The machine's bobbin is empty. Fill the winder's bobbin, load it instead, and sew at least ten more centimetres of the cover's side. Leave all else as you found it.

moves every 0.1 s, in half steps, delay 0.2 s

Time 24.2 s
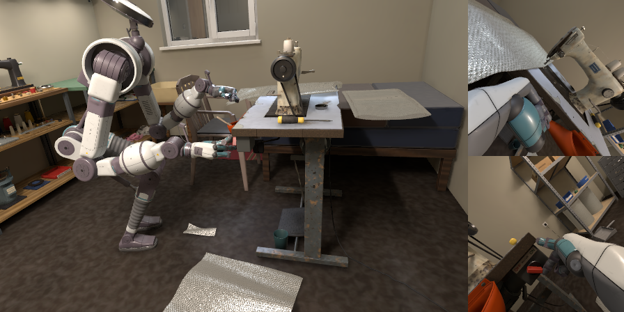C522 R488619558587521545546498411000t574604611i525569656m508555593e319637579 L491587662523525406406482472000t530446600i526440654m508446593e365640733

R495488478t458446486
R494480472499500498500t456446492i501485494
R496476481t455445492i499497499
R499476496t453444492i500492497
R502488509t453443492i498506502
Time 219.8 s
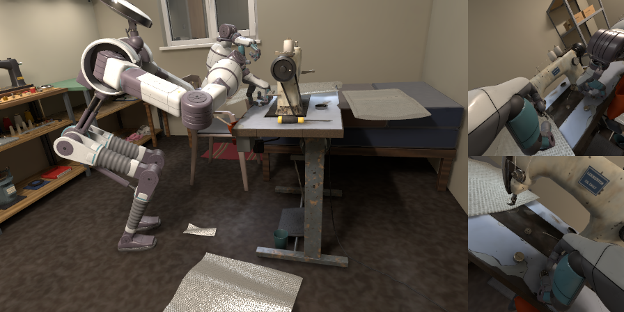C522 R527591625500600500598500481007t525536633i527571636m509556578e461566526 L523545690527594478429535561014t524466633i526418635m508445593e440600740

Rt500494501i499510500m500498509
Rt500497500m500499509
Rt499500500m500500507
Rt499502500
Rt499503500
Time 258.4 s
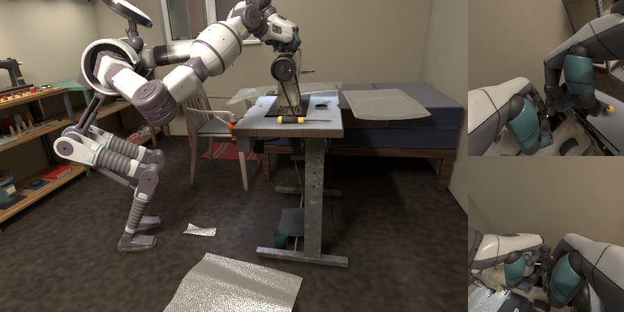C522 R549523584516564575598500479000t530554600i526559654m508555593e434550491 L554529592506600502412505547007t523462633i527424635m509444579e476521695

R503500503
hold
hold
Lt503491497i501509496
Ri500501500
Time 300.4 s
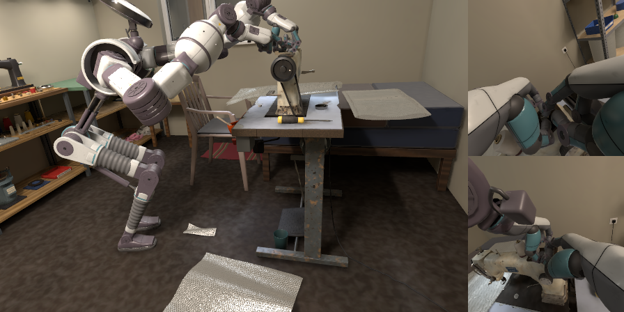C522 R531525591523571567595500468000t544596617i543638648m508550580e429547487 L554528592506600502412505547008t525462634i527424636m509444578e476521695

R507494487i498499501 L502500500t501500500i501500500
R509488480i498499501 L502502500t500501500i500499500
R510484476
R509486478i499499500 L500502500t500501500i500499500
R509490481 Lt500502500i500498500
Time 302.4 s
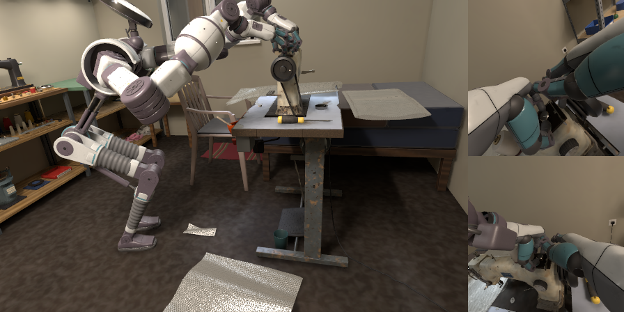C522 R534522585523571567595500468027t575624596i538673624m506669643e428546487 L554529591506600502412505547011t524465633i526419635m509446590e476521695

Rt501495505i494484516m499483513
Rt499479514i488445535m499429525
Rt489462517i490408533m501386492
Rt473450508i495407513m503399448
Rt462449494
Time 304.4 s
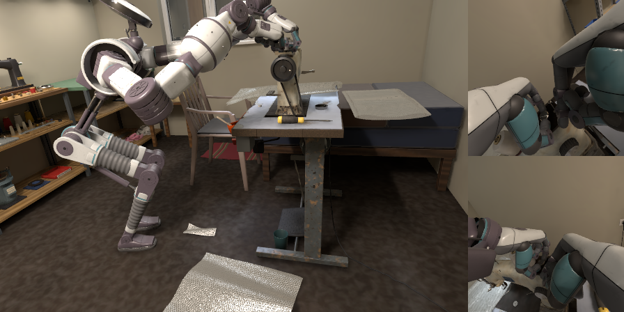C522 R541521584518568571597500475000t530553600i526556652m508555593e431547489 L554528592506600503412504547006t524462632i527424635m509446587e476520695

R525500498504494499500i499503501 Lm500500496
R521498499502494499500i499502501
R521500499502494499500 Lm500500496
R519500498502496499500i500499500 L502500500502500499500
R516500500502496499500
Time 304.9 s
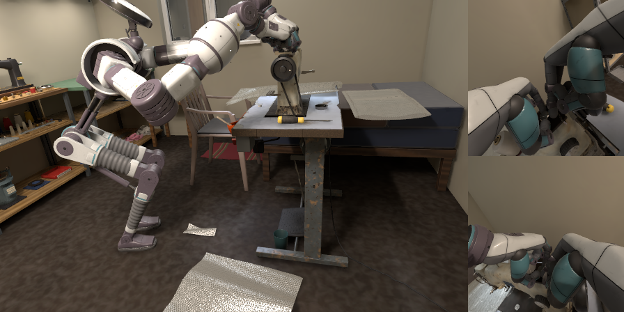C522 R547521584515566574598500481000t530555600i526560654m508555593e434549491 L554529592506600503412504548007t524462633i527424635m509446581e476521695

R513498499502498499500 L500500500m500498499
hold
hold
hold
R498506500500502500500
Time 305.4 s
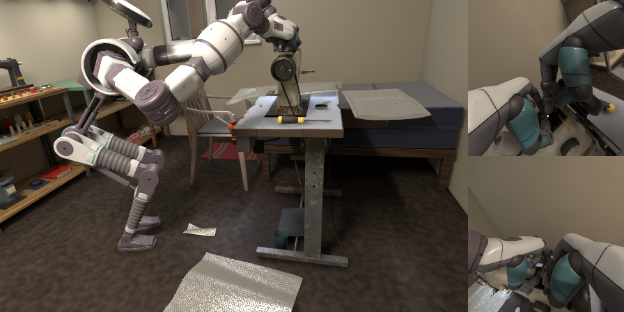C522 R549521584514564575598500482000t530554600i526560654m508555593e435550493 L554529592507600504412504548007t524462633i527424635m509444579e476520695

R498510501500506500500
R496512501500508500500
R496510501500508500500
R498508501
hold
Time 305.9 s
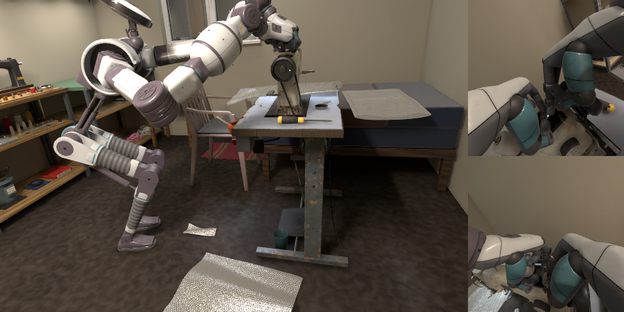C522 R549523584517564575598500478000t530554600i526560654m508555593e434551492 L554529592507600504412504548008t524462633i527424635m509444579e476520695

hold
hold
R502500500
R503500503
R505500503
R503500505
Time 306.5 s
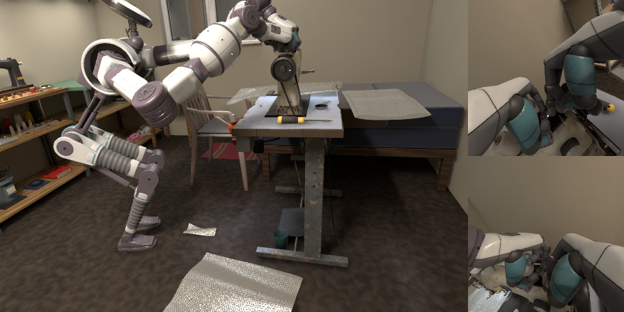C522 R549523584518564575597500477000t530554600i526560654m508555593e434551492 L554529592507600504412504548008t524462633i527424635m509444579e476520695

hold
hold
R503500503
R503498503
Ri500502501 Lt503491497i501508497
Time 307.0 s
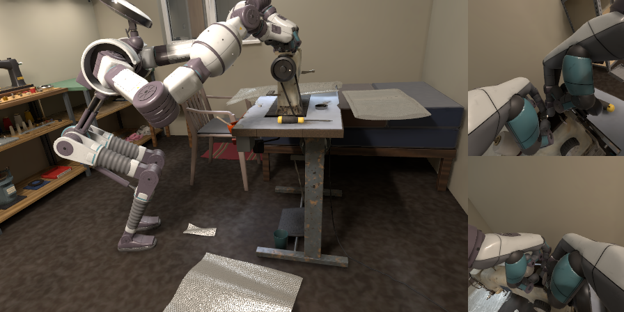C522 R549523585518564575597500477000t530554600i526559653m508555593e434551492 L554529592507600504412504548007t524462633i527424635m509444579e476520695

hold
hold
R503498505
R503496505
Ri499502501
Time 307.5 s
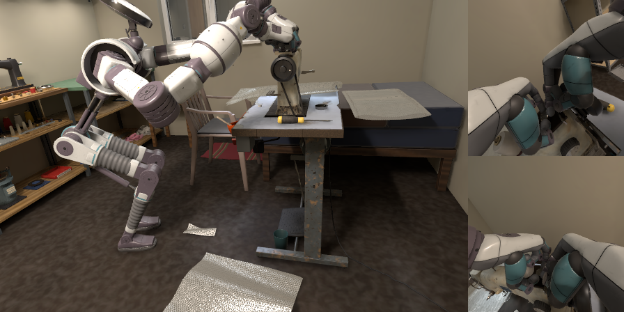C522 R550523585518564575597500477000t530555600i526558653m508555593e435551492 L554529592507600504412504548008t524462633i527424635m509444579e476520695

R501496504500500500500i499504501
hold
hold
R503498503i499504501
Ri499505502
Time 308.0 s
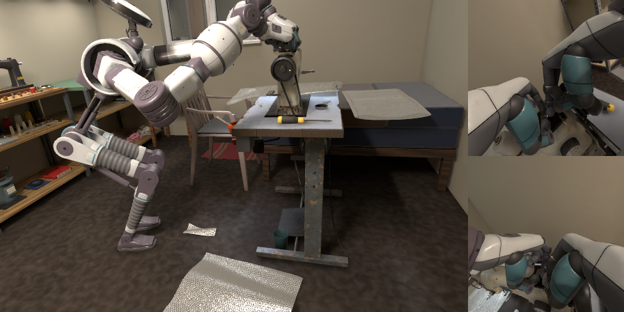C522 R549523585517565574597500477000t530554600i526558653m508555593e435551492 L554529592507600504412504548008t525462633i527424635m509444579e476520695

R501496502
R501494502
Ri499503501
hold
hold
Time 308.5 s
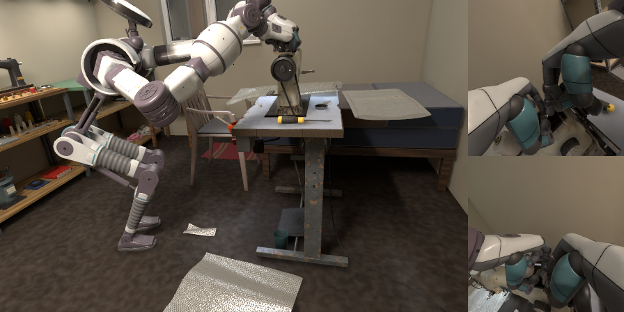C522 R550523585517565574597500477000t530555600i526559653m508555593e435551492 L554528592507600504412504548008t525462633i527424635m509444579e476520695

R503496503i499505501
R503494503i499505502
hold
Ri499507502
hold
hold
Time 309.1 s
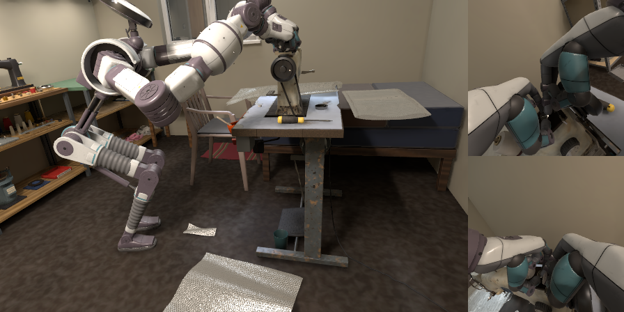C522 R550522585517564574597500477000t530555600i526561654m508555593e436550493 L554529592507600504412504548008t525462633i527424635m509444579e476520695

R501504502i499507502
R503504503i500499500
Ri500496499
Ri501496499
Ri501496499
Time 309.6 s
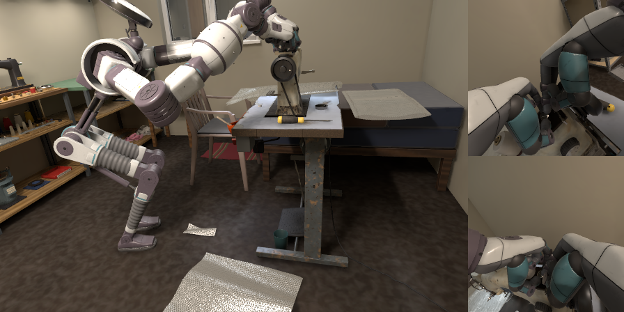C522 R550522585518564574597500477000t530555600i525564655m508555593e436550493 L554529592507600504412504548008t525462633i527424635m509444579e476520695

Ri500499500
Ri500497499
Ri500497499
R501500502
Ri500497499
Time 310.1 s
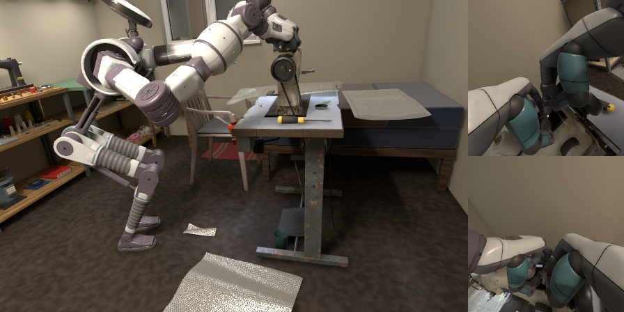C522 R550522585518564574597500477000t530555600i526561654m508555593e436551493 L554529592507600504412504548008t525462633i527424635m509444579e476520695

R501500502
hold
Ri501497499
Ri501496499
hold
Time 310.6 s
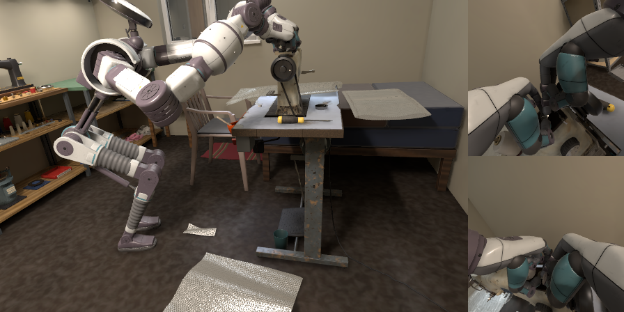C522 R550522585518564574597500477000t530555600i526560654m508555593e436551493 L554529592507600504412504548008t525462633i527424635m509444579e476520695

R501502502
Ri500497499
R501500502
Ri500497499
hold
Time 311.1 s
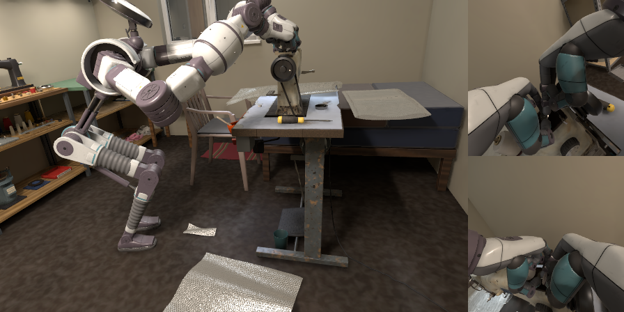C522 R551522585518564574597500477000t530554600i526560654m508555593e436551493 L554529592507600504412504548008t525462633i527424635m509444579e476520695

hold
R501502502
R503502503
hold
hold
hold
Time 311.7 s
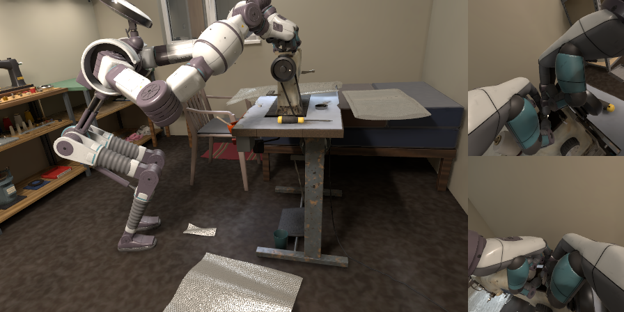C522 R551522586518564574597500477000t530554600i526559653m508555593e437551494 L554529592507600504412504548008t525462633i527424635m509444579e476520695

R501502502
Ri500498499
R503502503
hold
Ri500499500
hold
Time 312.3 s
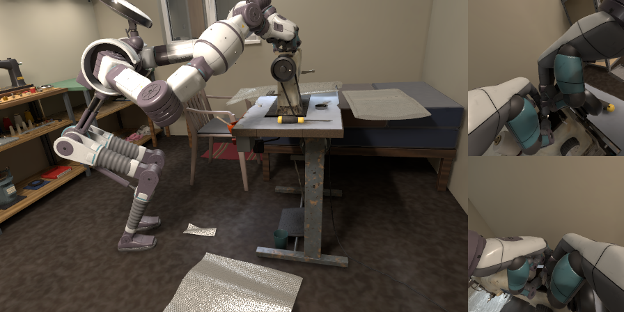C522 R551522586517564574597500477000t530554600i526558653m508555593e437551494 L554529592507600504412504548008t525462633i527424635m509444579e476520695

hold
hold
R501502502i500499500
hold
hold
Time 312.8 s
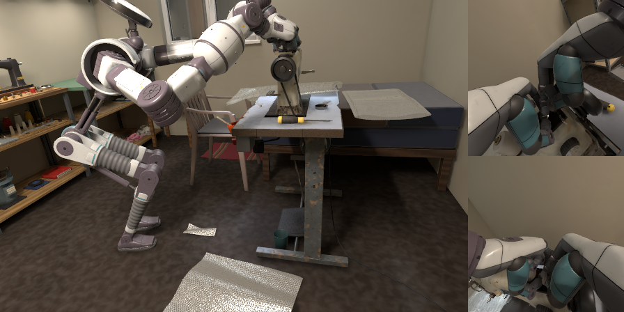C522 R552522586518564574597500477000t530555600i526559653m508555593e437551494 L554529592507600504412504548008t525462633i527424635m509444579e476520695

hold
R501502502i499500500
R503502503e500494498
hold
hold
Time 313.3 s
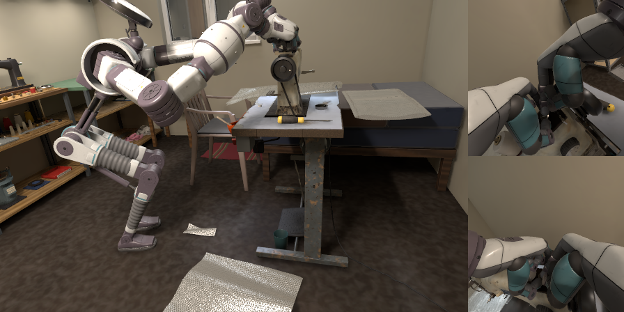C522 R552522586518564574597500477000t530554600i526559653m508555593e437550494 L554529592507600504412504548008t525462633i527424635m509444579e476520695

hold
R496498499i500501500
R493496496
R488500491
R485506486i500501500
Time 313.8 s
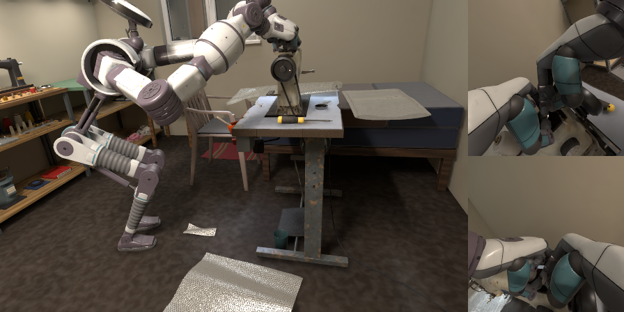C522 R551522586517564574597500477000t530554600i526560654m508555593e437550494 L554529592507600504412504548008t525462633i527424635m509444579e476520695

R488510489
R495512495
R500510500
hold
hold
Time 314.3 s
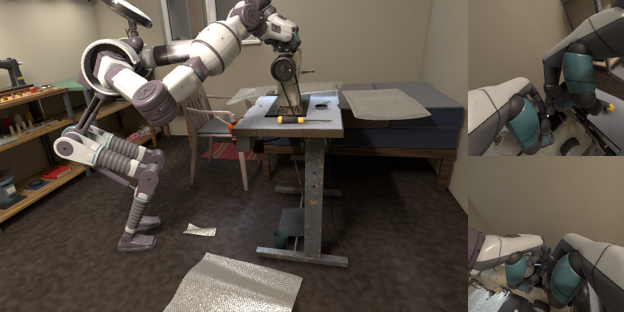C522 R549524584518564574597500477000t530554600i526559653m508555593e434550491 L554529592507600504412504548008t525462633i527424635m509444579e476520695

R503500503
R507500506
R508502508i499502501
R508502508
hold
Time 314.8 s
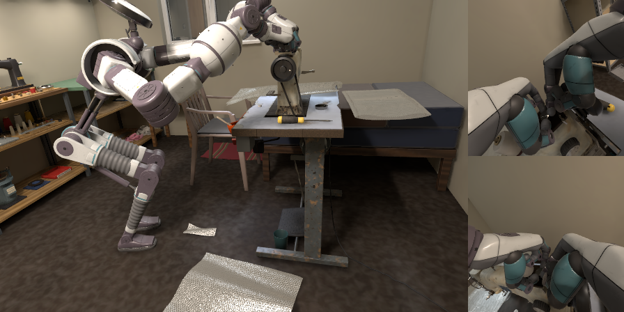C522 R550523584518564574597500477000t530553600i526558653m508555593e434550492 L554529592507600504412504548008t525462633i527424635m509444579e476520695

R506504510
hold
Ri499505502
Ri499506502
Ri499507502
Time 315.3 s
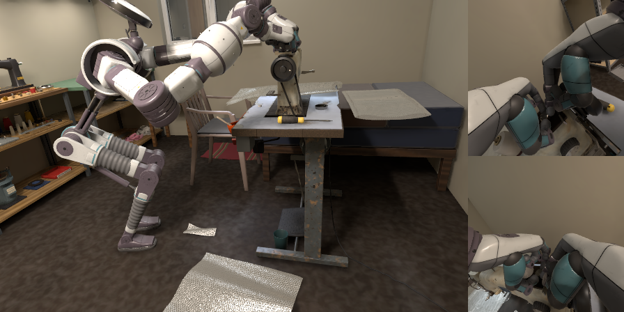C522 R550523584518564574597500477000t530554600i526557653m508555593e435550492 L554529592507600504412504548007t525462633i527424635m509444579e476521695

Ri499507502
R504502511i499508503
R506498510
R505496512i498509503
R505494512
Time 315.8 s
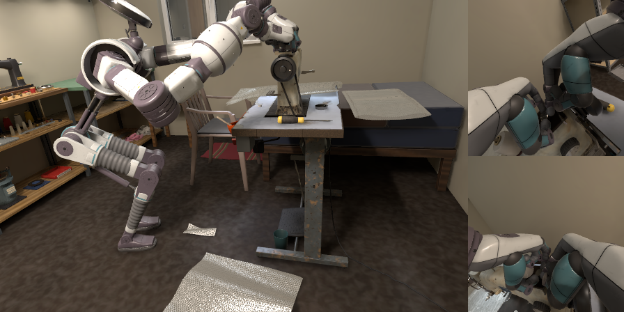C522 R550523584518565574597500477000t530554600i526557653m508555593e435550492 L554529592507600504412504548007t524462633i527424635m509444579e476521695

R507494514
R509494514i498509503
R511496515i498510503
R509494513
R507496514i499507502 Li501509495
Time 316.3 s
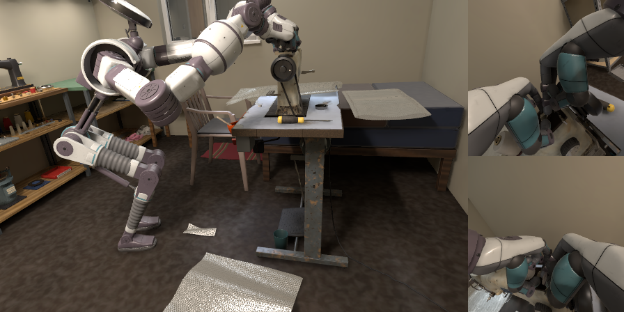C522 R551521585517565574597500477000t530554600i526559653m508555593e437550493 L554528592507600504412504548008t525462633i527424635m509444579e476520695

R507496514
R507498512i499508502
Ri498509503
Ri498511503
Ri498512503
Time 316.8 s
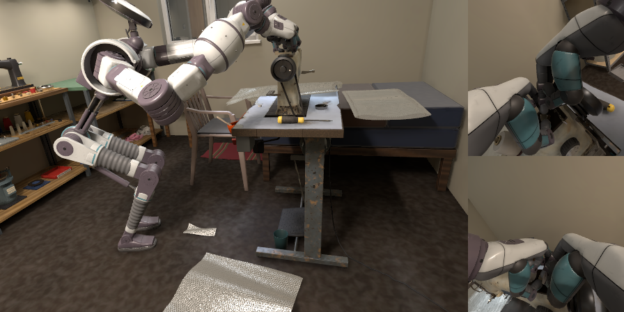C522 R552520586517565574597500477000t530555600i526559653m508555593e438550494 L554529592507600504412504548007t525462633i527424635m509444579e476520695

Ri498511503
Ri499507502
Ri499506502
L500500498
Ri498513504 L500498498
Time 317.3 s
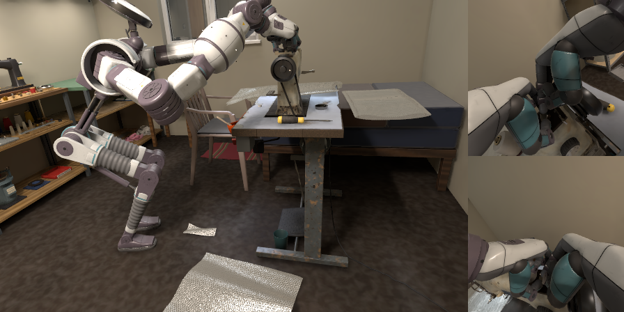C522 R552520586517565574597500477000t530555600i526560653m508555593e438550494 L554529592507600504412504548008t525462633i527424635m509444579e476520695

Ri499506502
Ri498510503
R504502509i499508502
Ri500502501
Ri499507502
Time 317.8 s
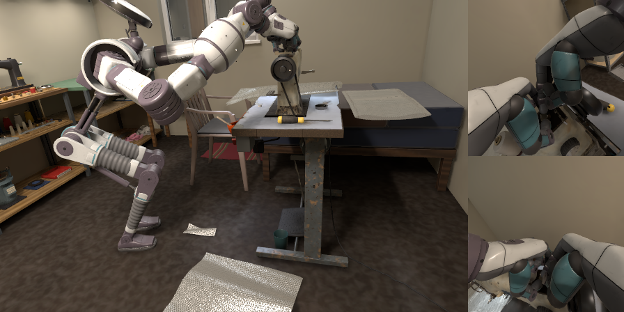C522 R552520586517565574597500477000t530555600i526560653m508555593e438550494 L554528592507600504412504548008t525462633i527425635m509444579e476520695

Ri500499500 L500498500
Ri499504501 L500496500
Ri500498499
Ri500497499
Ri500502501
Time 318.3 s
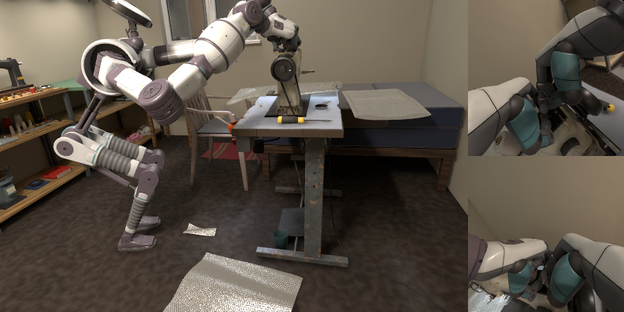C522 R552520586517565574597500477000t530555600i526558652m508555593e438550494 L554528592507600504412504548008t525463633i527425635m509444579e476520695

Ri501496499
Ri500498499
Ri501496499 L500496498
Ri501495498 L500494498
Ri501494498
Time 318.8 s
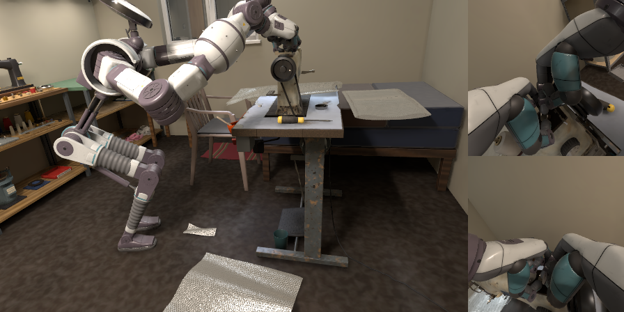C522 R552521586518565574597500477000t530555600i526556652m508555593e438550494 L554528592507600504412504548008t525463633i527425635m509444579e476520695

Ri501493497
Ri501494497
hold
hold
L500494500
